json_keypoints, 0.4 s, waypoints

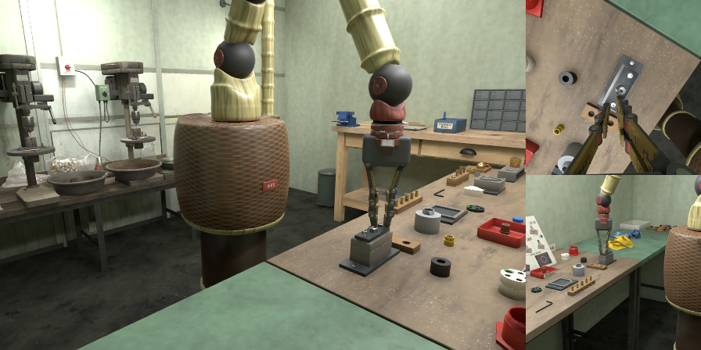R 587 -22 906, 1 0 -100, -83 -56 -1, 13. Base. Camera 963 -682 1174, -74 63 -23, 65 76 -1
{"arm": {"points": [586.6, -22.6, 1026.0, 601.1, -13.0, 906.1, 573.6, -31.7, 905.9]}, "base": [0.0, 0.0, 0.000]}

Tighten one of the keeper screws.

{"arm": {"points": [589.4, -21.0, 1026.0, 603.6, -19.7, 906.1, 576.9, -22.5, 905.9]}, "base": [0.1, 0.1, 0.000]}
